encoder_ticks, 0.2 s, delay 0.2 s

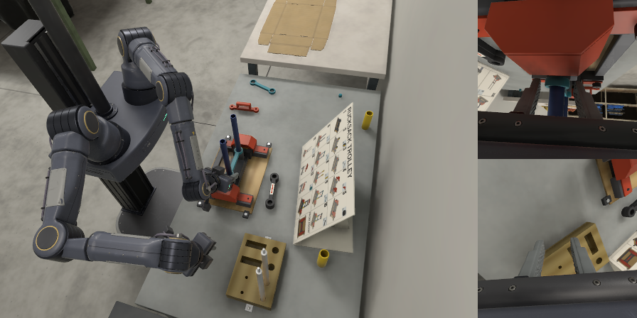R joints 68 83 88 76 99 -87 31, 505 -381 153, 4 38 -92, 38 85 37, 36. L joints -40 99 5 50 -57 91 -27, 457 -57 91, 15 76 -63, -98 19 0, 46. Torso joints 586. Base. Camera 787 -667 1095, -25 54 -80, 95 30 -10
2822,2994,3047,2917,3177,1059,2396,36,1590,3171,2109,2622,1398,3085,1737,46,586,0,0,2048

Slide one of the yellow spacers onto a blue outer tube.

2822,2993,3047,2918,3178,1059,2397,36,1561,3161,2133,2588,1406,3132,1725,46,586,0,0,2048
